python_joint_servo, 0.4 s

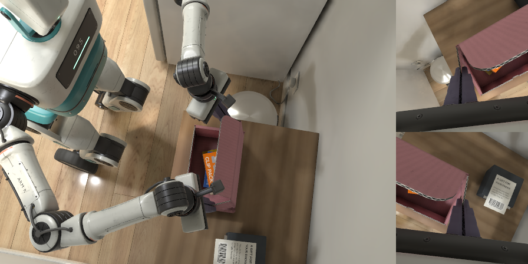R joints 93 42 -70 80 -97 93 6, 605 -252 170, 32 12 -94, 50 -87 5, 2. L joints 95 6 -72 77 -111 102 57, 560 -9 171, 37 0 -93, -15 -99 -6, 2. Torso joints 236. Base. Camera 600 -348 1262, -8 24 -97, 94 35 1
right.servo_j([1.622, 0.741, -1.215, 1.393, -1.698, 1.628, 0.100])
right.gripper.move(0.002)
left.servo_j([1.651, 0.101, -1.249, 1.340, -1.929, 1.773, 0.991])
left.gripper.move(0.002)
torso.move(0.236)
base.move(0.000, 0.000, 0.000)

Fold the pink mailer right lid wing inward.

right.servo_j([1.625, 0.765, -1.253, 1.533, -1.747, 1.595, 0.492])
right.gripper.move(0.000)
left.servo_j([1.689, 0.034, -1.326, 1.314, -1.941, 1.771, 1.327])
left.gripper.move(0.000)
torso.move(0.238)
